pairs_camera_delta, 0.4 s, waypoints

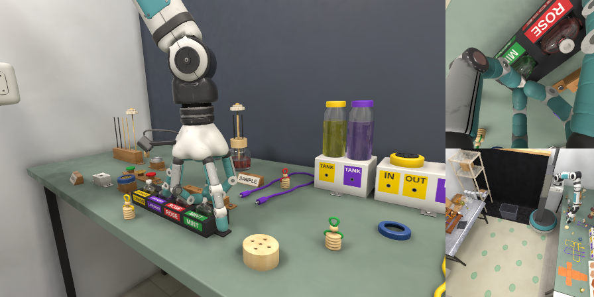R -35 100 480, 6 98 21, 78 -18 60, 8, tips 0 -12 130, 94 -30 143, 8 10 131, -7 10 131, -93 -30 143. Base. Camera 249, -5 -98 -21

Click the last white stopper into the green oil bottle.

position x=-1 y=+18 z=+4 rotation rx=+0.0 ry=-0.1 rz=+0.6 grip=-8 thumb thumb_x=+0 thumb_y=+20 thumb_z=-16 index index_x=-2 index_y=+1 index_z=+1 middle middle_x=-12 middle_y=-16 middle_z=-14 ring ring_x=+12 ring_y=-16 ring_z=-14 little little_x=+2 little_y=+0 little_z=+1 | base forward=+0 left=+0 turn_left=+0.0
